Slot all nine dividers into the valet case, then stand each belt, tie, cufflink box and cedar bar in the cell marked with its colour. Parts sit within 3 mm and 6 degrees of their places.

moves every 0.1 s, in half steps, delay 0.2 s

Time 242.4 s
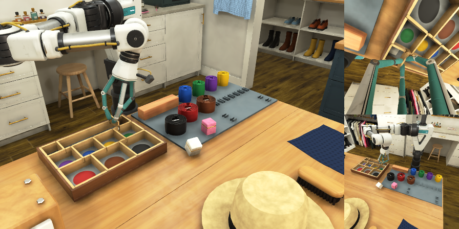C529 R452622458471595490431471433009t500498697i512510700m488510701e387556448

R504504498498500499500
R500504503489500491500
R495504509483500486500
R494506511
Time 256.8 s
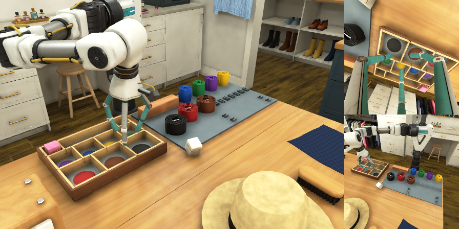C529 R470614423489597520415501447056t500466699i530517699m470517700e397556445

R631500502511510506500
R629500500511510506500
R625506502508510506500
R615510502506510505500
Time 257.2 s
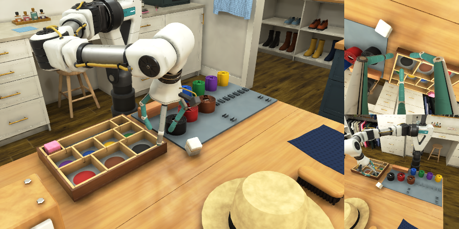C529 R495614423486595528412501453056t500466699i530517699m470517700e425556443

R586520503
R551528504
R520522504
hold
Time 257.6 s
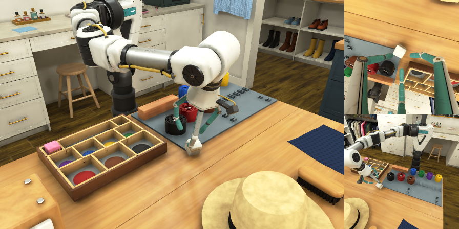C529 R515616424484593534409500458056t500466699i530517699m470517700e451556448

R500500503500500500500
hold
R499498504
hold
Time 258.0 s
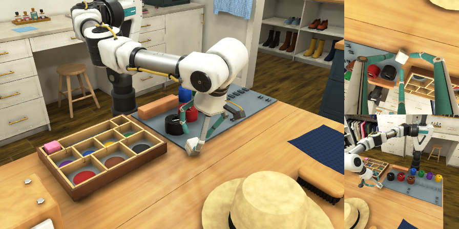C529 R518619424484593534409500458056t500466699i530517699m470517700e455557450

hold
hold
hold
R496498505
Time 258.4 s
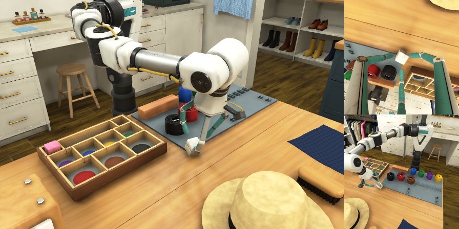C529 R518619424484593534409500458056t500466699i530517699m470517700e455557450

hold
hold
hold
R497508510498500499500
R493520515
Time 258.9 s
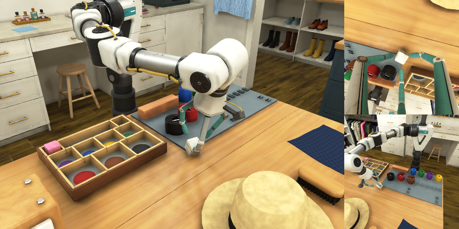C529 R518619424484593534409500458056t500466699i530517699m470517700e455557450

R492526516
R491524514500500497500
R495516512
hold
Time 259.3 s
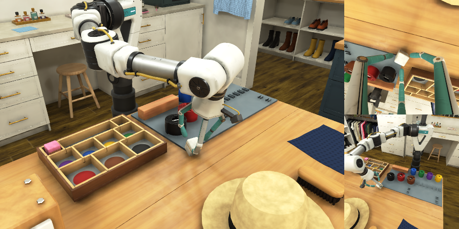C529 R517623425485593533409500458056t500466699i530517699m470517700e452559449

R498498506500500500500
hold
hold
Rt500505500i495497500m505497500
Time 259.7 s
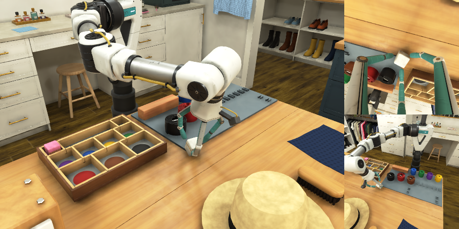C529 R517625426485593533409501458056t500466699i530517699m470517700e450561448

Rt500511500i490495500m510494500
Rt500501500i498499500m502499500
Rt500505499i493496498m507496498
Rt500506498i490495497m510495497
Rt500509498i490494497
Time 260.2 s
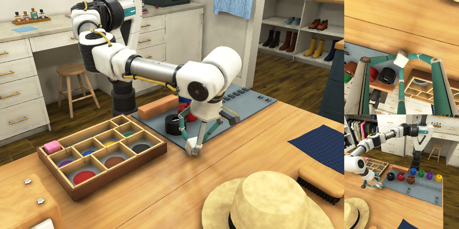C529 R517625426485593533409501458042t500474699i524514700m476513700e450561448

Rt500506499
Ri490495498m509495498
Ri490496498
Rt500504499m510496498
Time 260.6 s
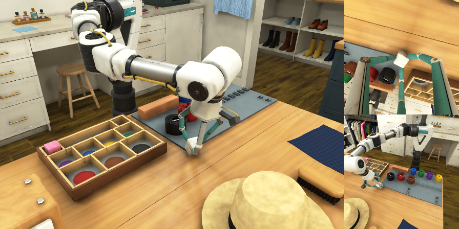C529 R517625426485593533409501458039t500475698i523512699m477512699e450561448

hold
hold
R499478504
R495456506
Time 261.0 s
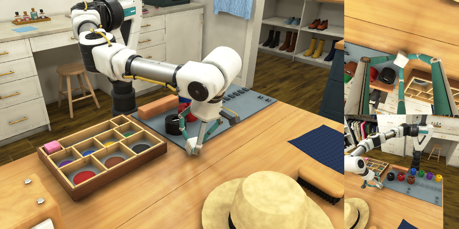C529 R517625426485593533409501458038t500475699i523512699m477512699e450561448

R479432516498498499500
R460422527495496496500e443466481
R433428543492492494500e395466476
R413442555489488491500
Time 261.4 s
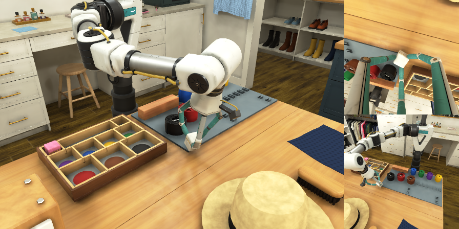C529 R517621426485593533409501458038t500475699i523512699m477512699e448558447

R400462565489486491500
R397476568489486491500i490497498m511497497
R396488567488484490500
R394494568488484490500
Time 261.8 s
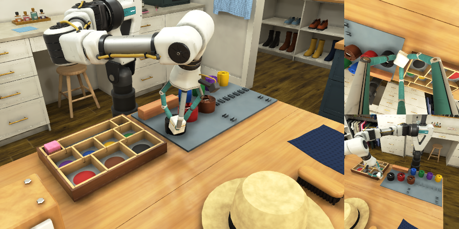C529 R502609434488596526412502452038t500475699i523512699m477512699e427554443

R394496568488484490500
R393498570489484491500
R394500568489486491500i488497497m510496497
R394502568489486491500
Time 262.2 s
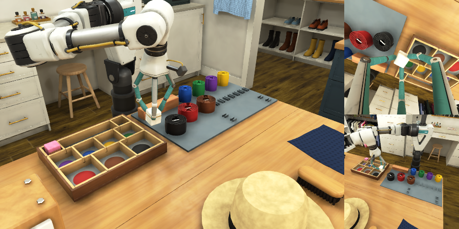C529 R483608445493598517418504443038t500476699i523513699m478513699e402554444

R401504564490486490500
R410510558491488492500i489497497
R436520543494492495500
R461528528m511497497
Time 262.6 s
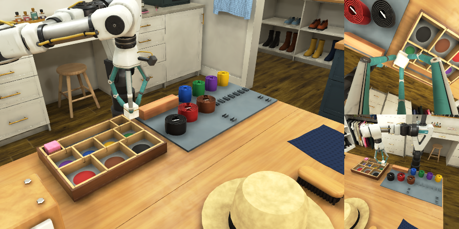C529 R465608456498600508423504436038t500476698i523513699m477513699e379555450

R484522513
hold
R497500503502500501500
hold
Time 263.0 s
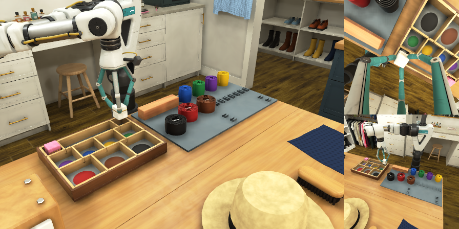C529 R456612461501600505426504433038t500476698i523513699m477513699e368555456

hold
Rt500503499
hold
hold
Rt500503500
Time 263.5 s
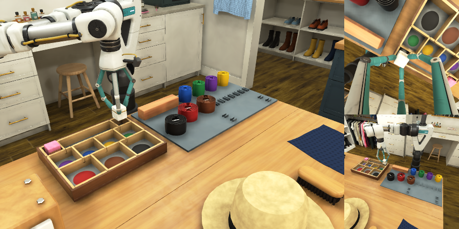C529 R456613461500600506426504433038t500476698i523513699m477513699e368555456

hold
R502498501
hold
hold
hold
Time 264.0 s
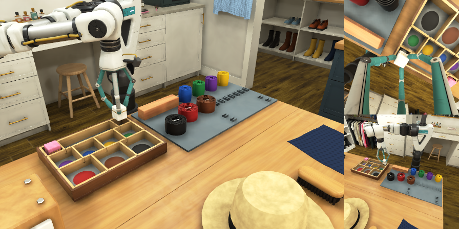C529 R456613461500600506426504433038t500476699i523513699m477513699e368555456

hold
R500504503m511498497
R500514503t500502499
R500526503i489498497
R500532503501500498500
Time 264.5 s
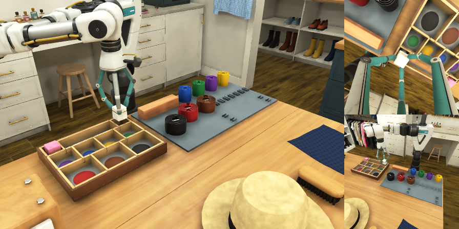C529 R456614461500600506426504433038t500476699i523513699m477513699e369555456

R500534503
R499532504
R499526504t500502500
R500518503
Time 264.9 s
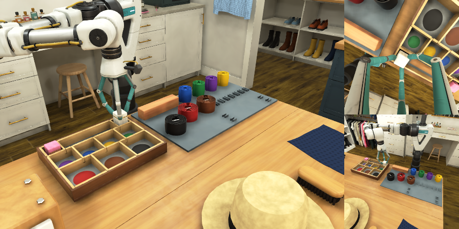C529 R456619461500600507426505433039t500476698i523513699m477513699e368555456

R500510503
hold
hold
R500500503i492498498m509498498
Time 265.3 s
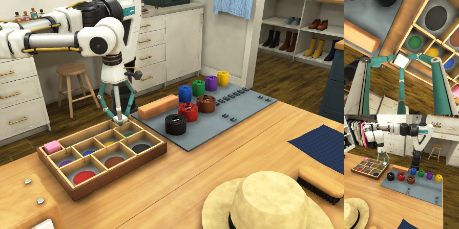C529 R456623461500600507426505433039t500476699i522513699m477513699e367555457

Rt500501500i497499500m503499500
Rt500499500i501500500m499500500
R500498503i501501500m499501500
Rt500498500i502501500m499501499
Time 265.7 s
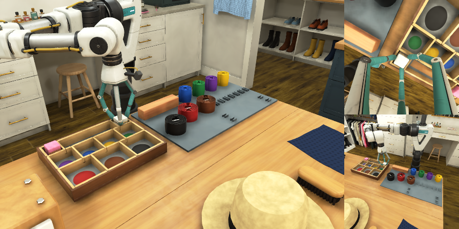C529 R456624461501600507426505433039t500476699i523513698m477513699e367555457

R500492503t500497500i503502501m499501500
R503476505t500494500i506503501m496503500
R507458511500504500500t500488500i511506501m491506500
R513456519499516502500i508504500m492505500
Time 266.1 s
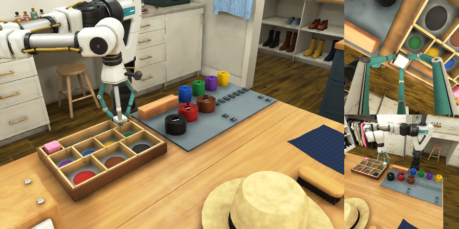C529 R456623461501600507426505433043t500473699i524514698m474514699e367555457

R521464528499530502500i505503500
R526476532499540502500
R529484534499544502500
R529488534499546502500
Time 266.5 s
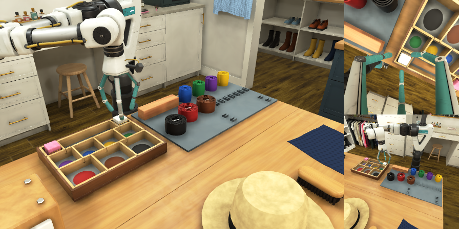C529 R458618463501600507422505437064t500462699i534519699m466519699e370555455

R529492534499546502500
R527494533499546502500
R527494533499546502500
R527494533499546502500
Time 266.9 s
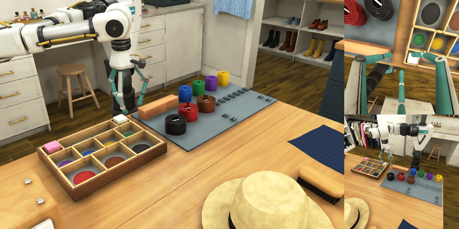C529 R463615469501600505407503464065t500461699i534520699m466520699e376556452

R529496534499544502500
R529498534499544502500e536494485
R529498534499544502500
R529496534499546502500
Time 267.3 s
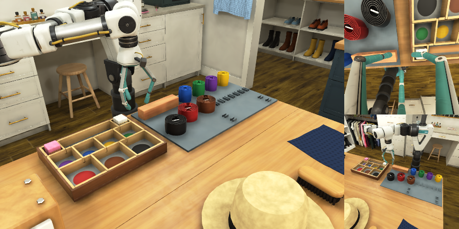C529 R468614474502600504401502488065t500461699i534520699m466520699e383556449

R528498536499546502500
R526498534499546502500
R527498533499544502500
R529498534499544502500
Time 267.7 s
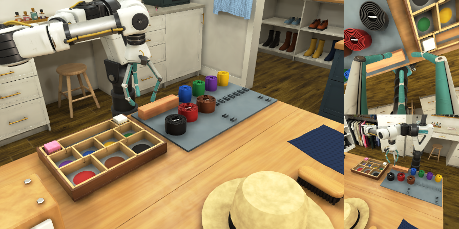C529 R474614480501600503402501520065t500461699i534520699m466520699e392555446

R529500534499544502500
R529500534499546502500
R527500533499546502500
R529502534499546502500
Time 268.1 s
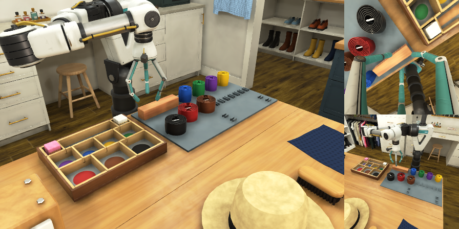C529 R479615486501600502411500546065t500461699i534520699m466520699e401555444

R527506533499542502500
R526514529497532500500
R519522524498518499500e521500499
R512518517500508500500e508500499
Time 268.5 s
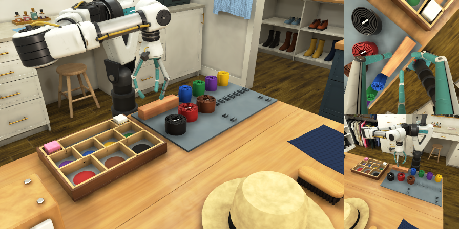C529 R484615491500600501428500569065t500461699i534520699m466520699e411555443

hold
hold
hold
hold
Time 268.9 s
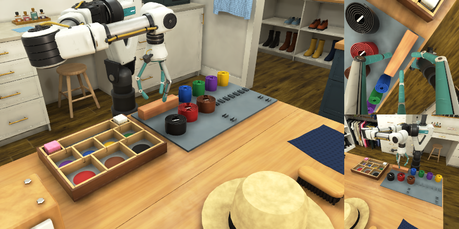C529 R486619494500600500434500575065t500461699i534520699m466520699e416555442

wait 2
R499510502
R499522502
R497528503
R497524503
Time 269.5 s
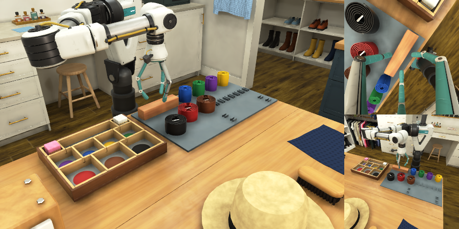C529 R486619494500600500434500575065t500461699i534520699m466520699e415556442

R497516503
R500506503
hold
hold
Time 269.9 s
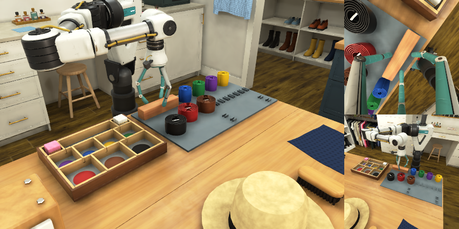C529 R486624494500600500434500575065t500461699i534520699m466520699e415557442

hold
Rt500502500i498499500m502499500
Rt500504500i496498500m504498500
hold
Rt500504500i496498500m504498500
Rt500504500i496498500m504498500
